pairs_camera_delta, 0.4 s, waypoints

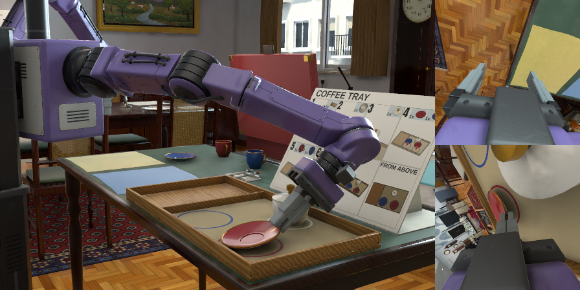R 115 143 933, -69 72 -8, 67 68 30, 5. L -426 -126 1854, 0 99 17, 58 14 -80, 94. Base. Camera 342, 0 -99 -17

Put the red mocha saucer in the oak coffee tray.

R: position x=+1 y=+16 z=+3 rotation rx=+0.3 ry=+0.1 rz=-0.7 grip=-5 | L: position x=+0 y=+0 z=-1 | base forward=+0 left=+0 turn_left=+0.0
